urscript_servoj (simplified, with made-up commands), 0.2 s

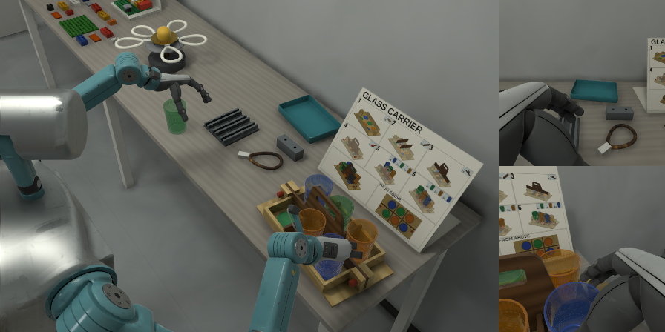R joints 45 35 -35 100 14 -72 96, 644 -243 111, 45 41 -79, 68 -73 0, 90, tips 15 -6 124, 22 99 125, 4 99 125. L joints 47 52 -18 103 60 -68 58, 600 300 230, 22 -60 -77, -94 -34 0, 91, tips 15 6 124, 21 -100 126, 4 -100 125. Torso joints 260. Base. Camera 40 -683 1086, 44 57 -70, 80 -60 1
right: servoj([0.7860, 0.6023, -0.6046, 1.7527, 0.2415, -1.2599, 1.6791])
right: rq_move(16)
right: set_thumb([0.015, -0.006, 0.124])
right: set_index([0.022, 0.099, 0.125])
right: set_middle([0.004, 0.099, 0.125])
left: servoj([0.8261, 0.9084, -0.3063, 1.8048, 1.0491, -1.1810, 1.0184])
left: rq_move(13)
left: set_thumb([0.015, 0.006, 0.124])
left: set_index([0.021, -0.100, 0.126])
left: set_middle([0.004, -0.100, 0.125])
set_torso([0.260])
set_base([0.000, 0.000, 0.0000])

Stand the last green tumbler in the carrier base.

right: servoj([0.8182, 0.6081, -0.5876, 1.7942, 0.2594, -1.3268, 1.6694])
right: rq_move(17)
right: set_middle([0.004, 0.100, 0.125])
left: servoj([0.7968, 0.9378, -0.2783, 1.7386, 1.0834, -1.1457, 0.9547])
left: rq_move(0)
left: set_thumb([0.015, 0.009, 0.123])
left: set_index([0.021, -0.103, 0.125])
left: set_middle([0.004, -0.103, 0.125])
